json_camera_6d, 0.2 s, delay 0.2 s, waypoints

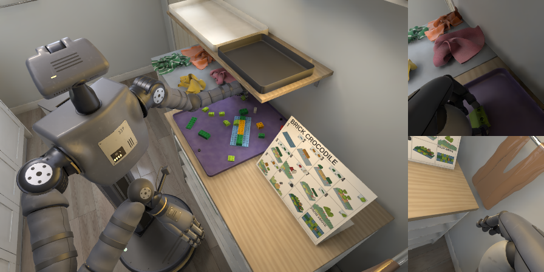R -61 301 777, 7 67 74, 92 25 -32, 96, tips 15 -12 123, 21 106 124, 4 106 125, -13 107 122, -28 104 102. L 256 -253 1487, 34 53 78, 40 66 -63, 16, tips 15 -24 124, 16 -67 125, 7 -43 74, -10 -40 66, -21 -39 60. Base. Camera 976, -7 -67 -74
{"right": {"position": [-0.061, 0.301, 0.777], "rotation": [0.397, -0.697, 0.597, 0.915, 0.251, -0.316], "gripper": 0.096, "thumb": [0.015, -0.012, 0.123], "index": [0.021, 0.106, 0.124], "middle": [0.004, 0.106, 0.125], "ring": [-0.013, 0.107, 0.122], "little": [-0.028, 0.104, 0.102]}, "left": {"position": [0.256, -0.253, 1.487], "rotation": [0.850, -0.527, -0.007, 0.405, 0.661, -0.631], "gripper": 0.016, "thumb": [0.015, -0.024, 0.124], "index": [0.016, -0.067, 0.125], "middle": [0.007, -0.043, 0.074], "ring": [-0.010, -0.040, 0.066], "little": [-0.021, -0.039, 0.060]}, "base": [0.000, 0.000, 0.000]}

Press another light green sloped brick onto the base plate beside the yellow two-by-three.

{"right": {"position": [-0.061, 0.302, 0.777], "rotation": [0.398, -0.697, 0.596, 0.915, 0.251, -0.316], "gripper": 0.096, "thumb": [0.015, -0.012, 0.123], "index": [0.021, 0.106, 0.124], "middle": [0.004, 0.106, 0.125], "ring": [-0.013, 0.107, 0.122], "little": [-0.028, 0.104, 0.102]}, "left": {"position": [0.249, -0.266, 1.453], "rotation": [0.850, -0.527, -0.007, 0.405, 0.661, -0.631], "gripper": 0.000, "thumb": [0.019, -0.064, 0.107], "index": [0.022, -0.029, 0.107], "middle": [0.007, -0.043, 0.069], "ring": [-0.010, -0.040, 0.061], "little": [-0.020, -0.040, 0.054]}, "base": [0.000, 0.000, -0.001]}
